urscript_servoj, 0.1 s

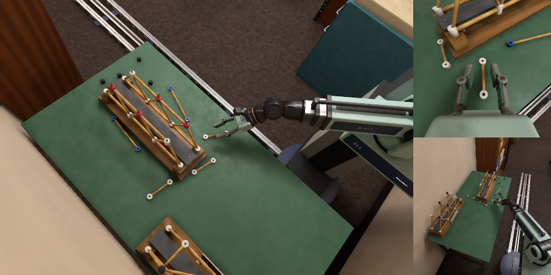R joints 56 77 16 16 37 -31 134, 471 -502 56, 67 -45 -59, -56 -83 0, 34. Torso joints 627. Base. Camera 899 -334 1012, -35 -17 -92, -68 72 12
servoj([0.9784, 1.3504, 0.016, 0.016, 0.6418, -0.5346, 2.3326])
rq_move(163)
set_torso([0.627])
set_base([0.000, 0.000, 0.0000])

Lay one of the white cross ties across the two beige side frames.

servoj([0.9764, 1.3077, 0.019, 0.019, 0.6848, -0.4997, 2.2833])
rq_move(190)
